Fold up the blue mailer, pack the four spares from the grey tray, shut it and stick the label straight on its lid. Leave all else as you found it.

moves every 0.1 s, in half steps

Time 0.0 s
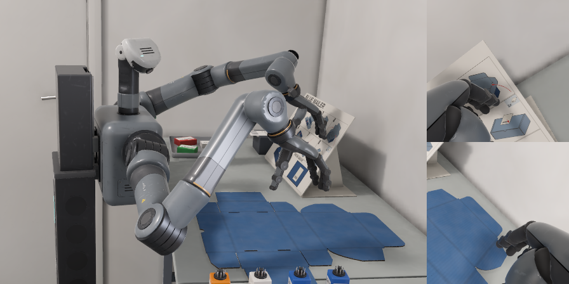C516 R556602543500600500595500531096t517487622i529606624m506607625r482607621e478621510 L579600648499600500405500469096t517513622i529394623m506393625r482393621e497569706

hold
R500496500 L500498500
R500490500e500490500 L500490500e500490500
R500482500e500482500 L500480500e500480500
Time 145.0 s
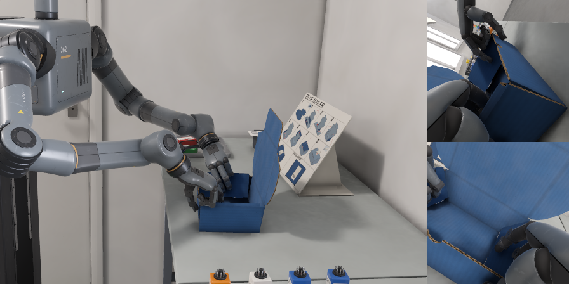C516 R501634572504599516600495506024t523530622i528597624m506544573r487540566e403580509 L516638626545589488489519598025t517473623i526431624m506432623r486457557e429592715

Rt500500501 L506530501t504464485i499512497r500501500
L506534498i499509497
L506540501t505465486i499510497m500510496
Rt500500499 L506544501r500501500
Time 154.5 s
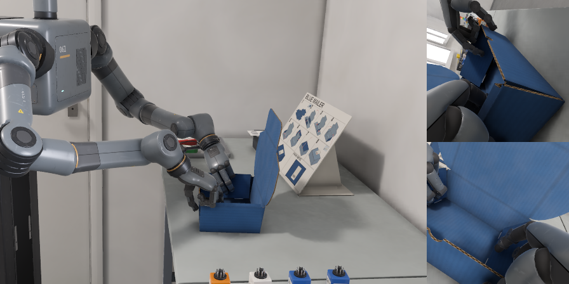C516 R501634572503599516600496506025t523529622i528597624m506545574r487541567e403580509 L518639626549587499489508599020t516472624i525435623m506437623r486457554e432594712

hold
hold
L504546502
hold
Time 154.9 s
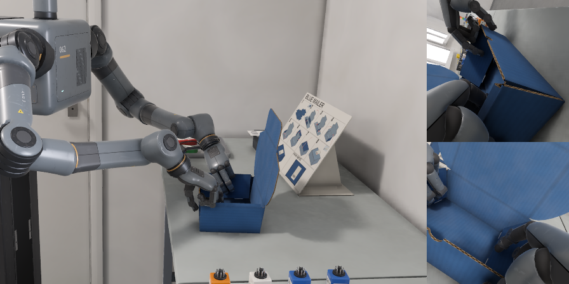C516 R501634572503599516600496506025t523529622i528597624m506545574r487541567e403580509 L518639626549587499489508599020t516473624i525435623m506437623r486457554e432594712

hold
L500530503501500512500t501489497r500500502
L496514505502502516500t500496499r500500501
L497508502501502514500t501501500i500499500m500499500
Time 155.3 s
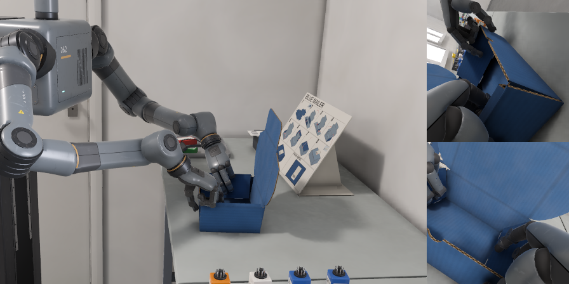C516 R501634572503599516600496506025t523529622i528597624m506544573r487540566e403580509 L517639626544590500490505599020t515472624i525435623m506437623r486457554e434592712

L497504502500500510500t501502500m500499500
R495530504 L500498503500500507500t501502500i500498500m500499500
Rt500501500 L504494505
L505496504r500500499
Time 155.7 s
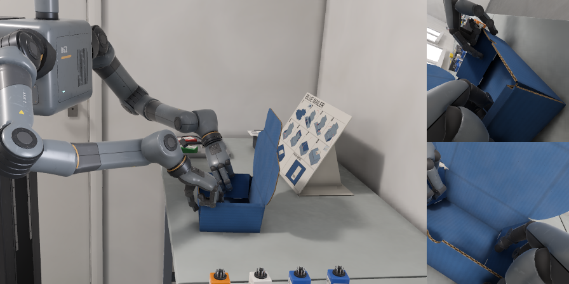C516 R501634572503599516600496506025t523529622i528597624m506544573r487540566e403580509 L516638626541591500490504599025t516475624i525432624m506434623r486457555e435591713

Rt500502499
Li500502500m500501499
hold
hold
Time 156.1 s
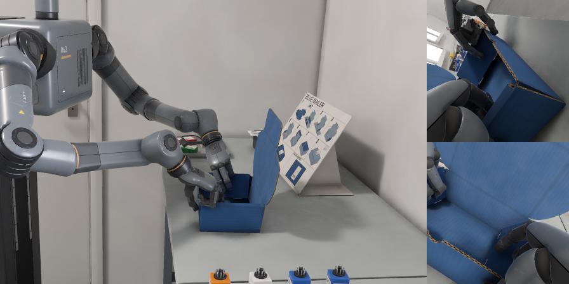C516 R501634572503599516600496506025t523530622i528597624m506544573r487540566e403580509 L516638626540591500490504599025t516475624i525432624m506434623r486457554e435591713

L504498502t501497500i500498501m500498501r500502507
L504492502t501494500i500497501r500502513
L504494502502500499500t500494500m500498501
R495528504 Lt500495500r500500506
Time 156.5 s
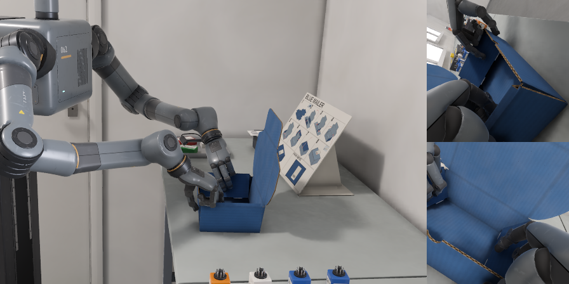C516 R501634572503599516600496506025t523530622i528597624m506544573r487540566e403580509 L516636627541591501489504599025t517471624i526428625m506431624r487460565e435590714

L503504498t500494498i500505499m500503499
Lt502481493i499513497m500510496r500500498
Lt504470487i498519495m500516494r500500497
Lt504468485i499517495m500515494r500500497
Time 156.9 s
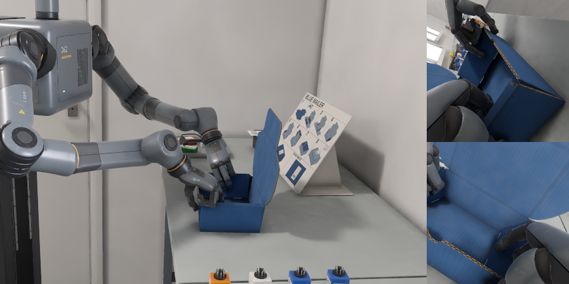C516 R501634572503599516600496506025t523530622i528597624m506544573r487540566e403580509 L516637627541591502489503599012t516465622i525436624m506437622r487460564e435591714

Lt505469485r500500497
Lt505470486m500512495r500500497
Lr500500497
Li499512496r500500497
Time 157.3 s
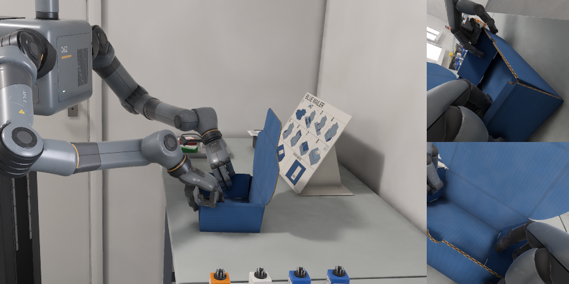C516 R501634572503599516600496506025t523530622i528597624m506544573r487540566e403580509 L516637628541591502489503599010t516464622i525437623m506437623r487460560e435591714

hold
Lr500499498
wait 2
L502498496t506471486r500499499
L500498500
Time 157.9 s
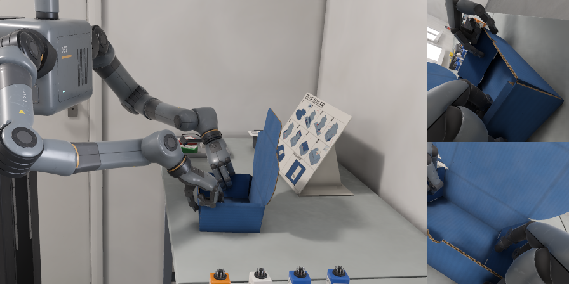C516 R501634572503599516600496506025t523530622i528597624m506544573r487540566e403580509 L516637628541591502489503599010t516463622i525437624m506437623r487458558e435590714

L500500500
L502500499498500501500
hold
hold
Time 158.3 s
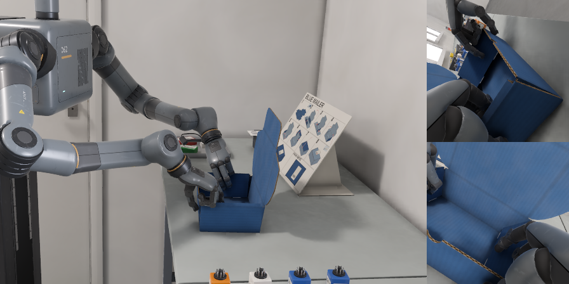C516 R501634572503599516600496506025t523530622i528597624m506544573r487540566e403580509 L516637628541591501490504599009t516462622i525437624m506437623r487458557e434590715

hold
L503504498
L503510498
L503514498
L503516498
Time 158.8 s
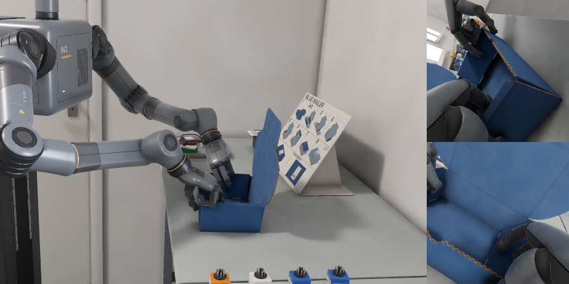C516 R501634572503599516600496506025t523530622i528597624m506544573r487540566e403580509 L516637628541591501490504599009t516462621i525437624m506437623r487458557e434590715

L503522498t506473487i499513495m500513494r500499499
L503528498
L503532498
R498530504t500500501 L503536498t505473487m500511496
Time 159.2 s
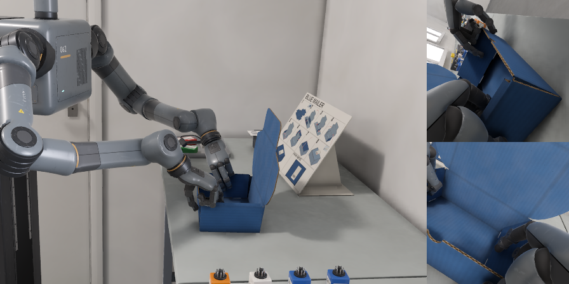C516 R501634572503599516600496506024t523530622i528597624m506544574r487541567e403580509 L516638628542591500489505599008t516462621i525438623m506438622r486457556e434591714

L503540498
L503542498
R498530504 L503542498
R498532504 L509506498501500502500 B500500500
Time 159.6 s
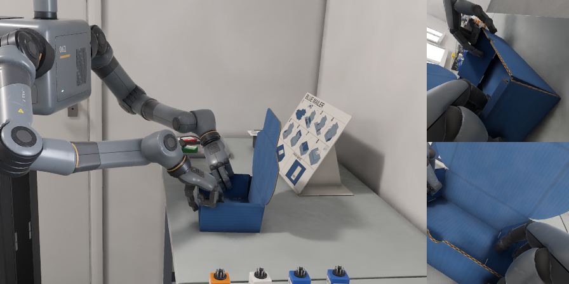C516 R501634572503599516600496506025t523530623i528597624m506544574r487541567e403580509 L516638628543590500489505599007t515462621i525438623m506438622r486457556e433591714

hold
Rt500500499
Rt500501499
Rt500501498
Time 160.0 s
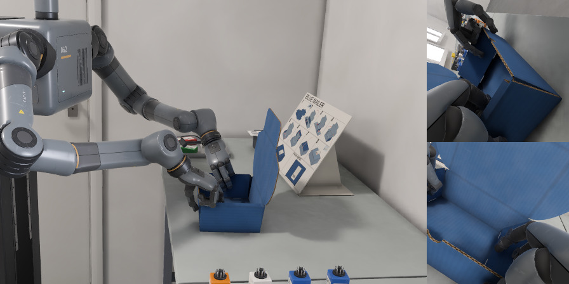C516 R501634572503599516600496506025t523530622i528597624m506544573r487540566e403580509 L516637628543590500489505599008t515462621i525438623m506438623r486457556e433591715

hold
Rt500501499 L504510502
Rt500501500 L502510506
Rt500505500 L502510509
Rt501509500 L501510512m500513494
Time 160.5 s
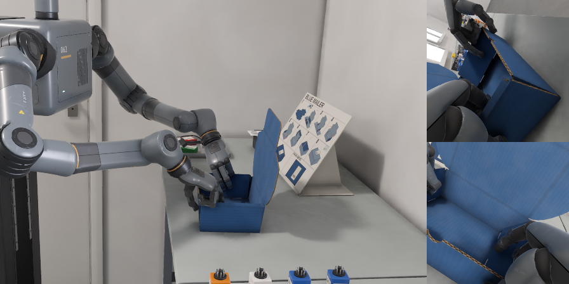C516 R501634572504599516600495506025t523530621i528597624m506544573r487540566e403580509 L516637629543590500490505599007t515460621i525437623m506437623r486457556e433590715

R495530504t501511499 L502510513
Lt504476489
hold
Rt499496499
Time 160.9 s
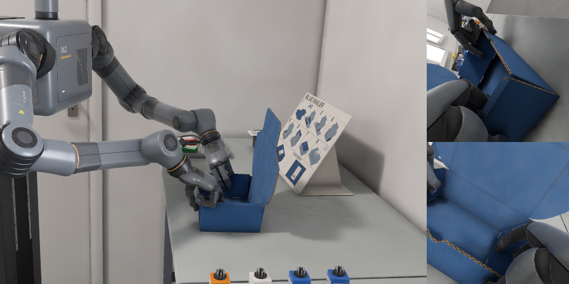C516 R501634572503599516600496507022t523532623i528597624m506545574r487541567e403580509 L516637629543590500490505599006t515459621i525437623m506436623r486457556e433590716

R498528504t499494499
Rt499493498
Rt499497499
R495528504t500501500 L504514509
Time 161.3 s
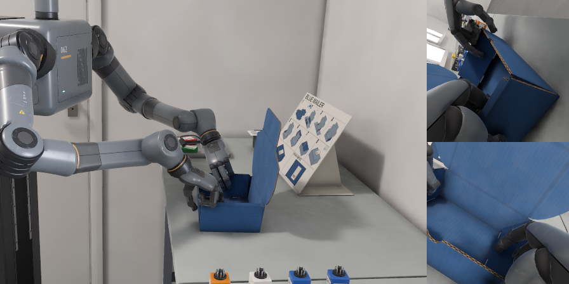C516 R501634572503599516600496506028t522526621i528597624m506544573r487540566e403580509 L516637629543590500490505599006t515459621i525436623m506436623r486457556e433590716

Rt500504501 L506520508
L506524508
L504530509
L504536509
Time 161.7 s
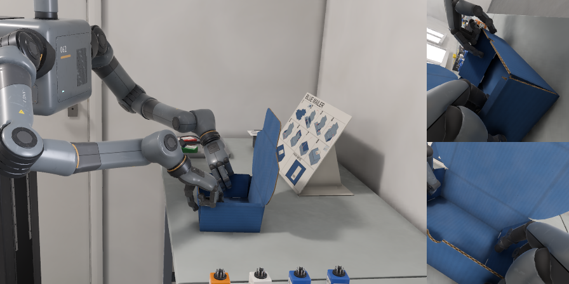C516 R501634572503599517600496506025t522530622i528597624m506544573r487541566e403580509 L516638629544590499490506599006t515459621i525437623m506436623r486457556e432590716

R498530504 L504540509t506476488m500513495
R498530504 L504544509
L504546509
L504548509
R498532504 L504550509
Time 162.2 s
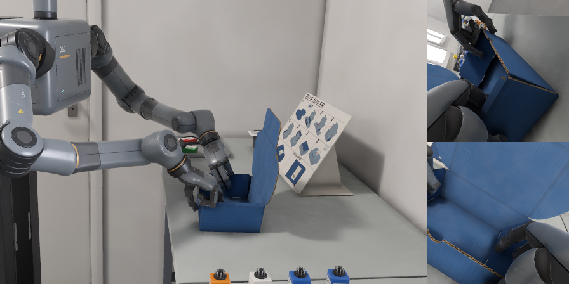C516 R501634572503599517600496507025t522530622i528597624m506545574r487541567e404580509 L516638629545589499490506599006t515459621i525437623m506436623r486456556e432590716

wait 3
Lt505479490i499511497m500511496
Lt504482492i499509498m500509497
Lt504485493i499507498m500508497
Lt504487495i500506498m500507498
Lt503488495m500506498
Lt503489496i500505499
Lm500505499
Lt503489497i500504499
Lt503490497
hold
hold
Lt502492497i500503499m500504499
L503550510t502494499i500502500m500502500
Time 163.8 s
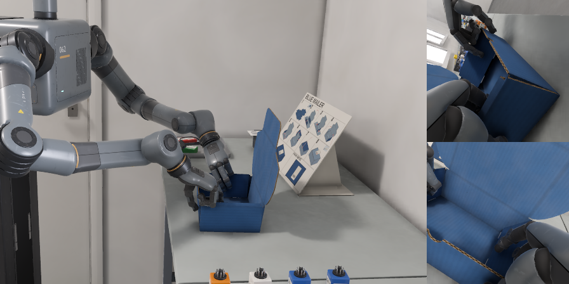C516 R501634572503599517600496507025t522530622i528597624m506545574r487541567e404580509 L516638629546589499490506599008t516461621i525437623m506437623r486457555e432591716

Lt502496499i500501500
Lt502497499m500501500
Li500501500
L502552513t501496499m500502500
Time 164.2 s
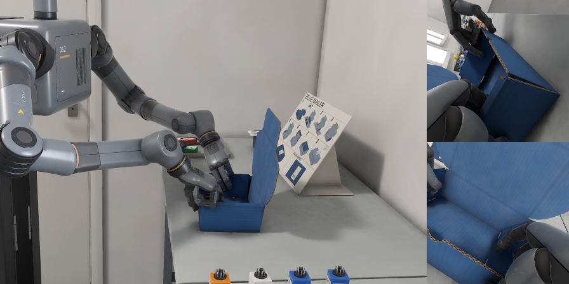C516 R501634572503599517600496507025t522530622i528597624m506545574r487541567e404580509 L516638629546589499490506599009t516462622i525437623m506436623r486457555e432591715

Lt501497499
Lt501497500
Lm500501500
hold
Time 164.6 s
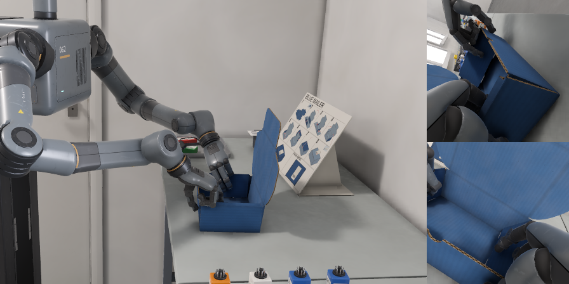C516 R501634572503599517600496507025t522530622i528597624m506545574r487541567e404580509 L516638629546589499490506599010t516463622i525437624m506437623r486457555e432591715

hold
R498534504 Lm500502500
R499538506
R500544510
R501546512 Lt501496499
R501548514
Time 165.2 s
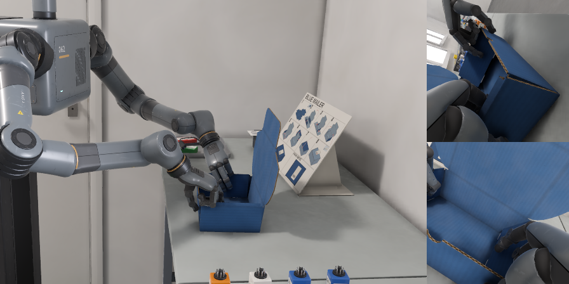C516 R501634572504599516600495506025t522529622i528597624m506544573r487540566e404581509 L516638629546589499490506599009t517463622i525437624m506437624r486457555e432591715

R502550516 L502552513
Rt500502501
R500550517t501504500 L502554513
Rt501505500
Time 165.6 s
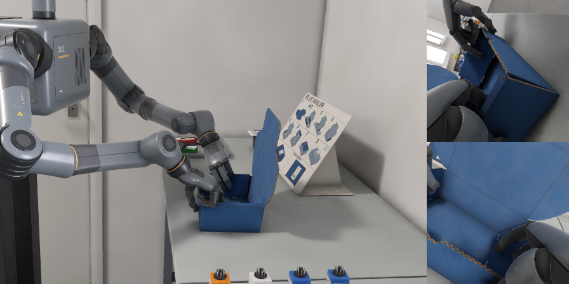C516 R501634572506599515600493505025t522529623i528597624m506544573r487540565e403582510 L516638629546589499490506599009t517463622i525437624m506437624r486457555e432591715

Rt501505499
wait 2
R501548514
R498540507
R494534499 L502554513
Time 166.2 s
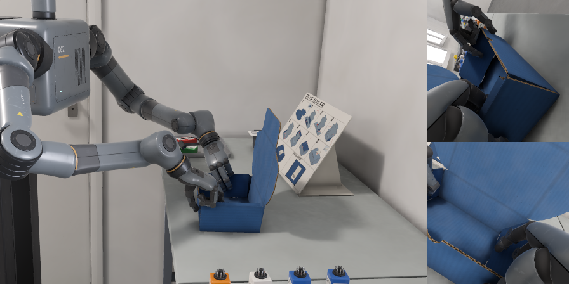C516 R501634572505599516600494506025t522530623i528597624m506544573r487540566e403581510 L516638629546589499490506599009t517463622i525437624m506437624r486457555e432591715

R495532494
R496532491t500499499 L502554513
R497532492
R498534494t500497498 L502554513
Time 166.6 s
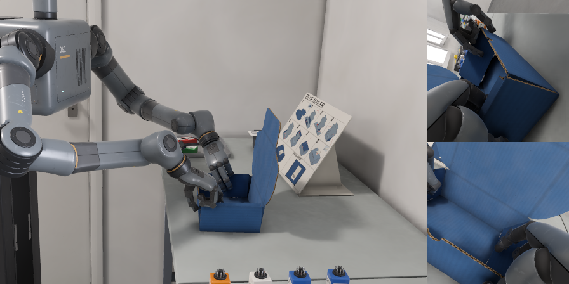C516 R501634572503599517600496507025t522530622i528597624m506545573r487541567e403580508 L516638629547589499490506599009t517462622i525437624m506437624r486457555e432591715

R498534494t500499500
hold
R510506500501500502500t500501501 B500500500
hold
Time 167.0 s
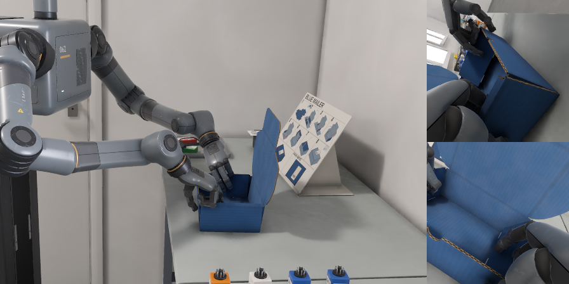C516 R501633571503599516600496508026t522529622i528597624m506545574r487541567e404579508 L516638629547588499490506599009t517462622i525437624m506437624r486457555e432591715

hold
hold
hold
L501542514t501493498i500503500m500503499r500500503
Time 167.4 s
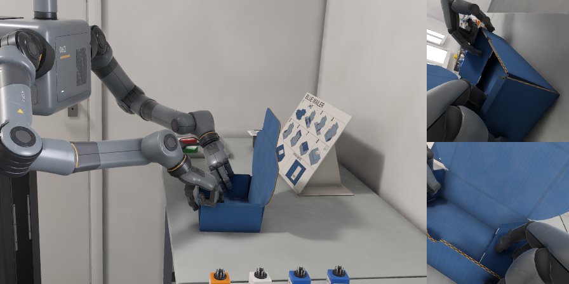C516 R501633571503599517600496508025t522529622i528597624m506544574r487541567e403579508 L516638629547589499490506599009t517463622i525437624m506437624r486457555e432591715

L502532516t503482493i499508498m500508497r500501504
L502528516t504472486i499514495m500514493r500501503
Rt500501500 L503524515t505472485i499513495m500514493r500501502
L503524515t505472486i499514495m500515493r500500501
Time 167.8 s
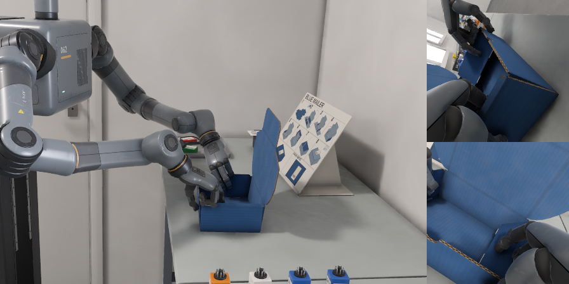C516 R501633571503599517600496507025t522529622i528597624m506544574r487540566e403579508 L516638629545589500490505599004t516459621i525440623m506438623r486457556e432590716

Rt500502500
L502524513
Ri500499500 Lt505472485r500501500
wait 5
Rt498486500
